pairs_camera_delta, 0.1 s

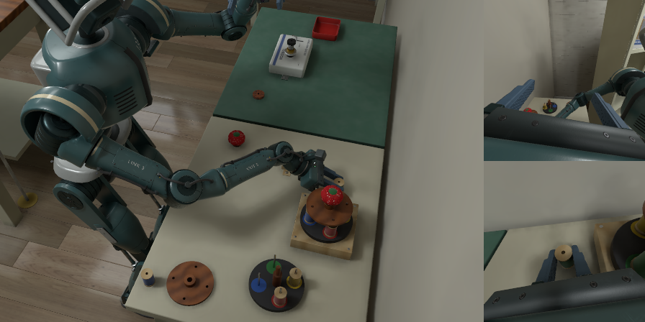R 279 66 1357, 84 41 35, -10 76 -65, 28. L 31 -374 1130, -17 79 -59, -96 1 29, 110. Base. Camera 1947, 0 -65 -76

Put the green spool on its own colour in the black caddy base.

R: position x=+0 y=-1 z=-2 grip=-28 | base forward=+0 left=+0 turn_left=+0.0
